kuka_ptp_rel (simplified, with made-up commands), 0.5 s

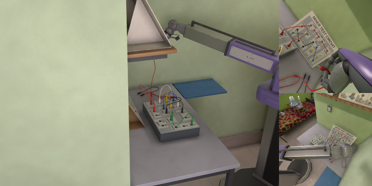R joints 73 100 281 28 -74 -67, 377 -759 1141, -4 -18 -98, 98 -19 -1, 0, tips 17 37 104, 20 56 103, 7 32 70, -8 29 64, -17 31 56. Torso joints 714. Base. Camera 1702 817 1928, -53 -71 -47, -80 60 0

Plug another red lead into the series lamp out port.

PTP_REL {A1 0.34, A2 5.39, A3 10.3, A4 -2.14, A5 -1.07, A6 0.78}
